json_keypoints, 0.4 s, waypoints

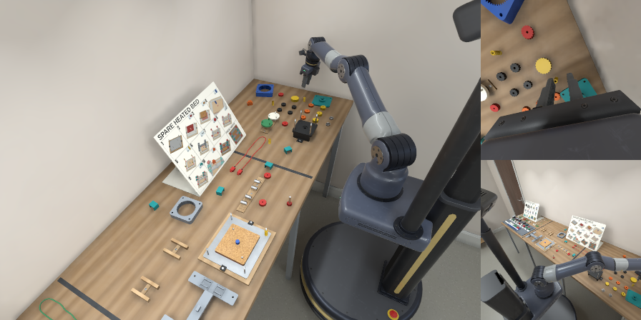R 550 -509 914, 17 -4 -98, -21 -98 0, 26. Base. Camera 108 883 1753, 39 -60 -70, -87 -49 -6
{"arm": {"points": [530.1, -504.2, 1032.0, 555.4, -486.3, 913.8, 545.5, -531.5, 913.9]}, "base": [0.0, 0.0, 0.000]}

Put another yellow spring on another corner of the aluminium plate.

{"arm": {"points": [529.6, -504.3, 999.6, 555.1, -486.5, 881.4, 545.2, -531.8, 881.5]}, "base": [0.0, -0.1, 0.000]}
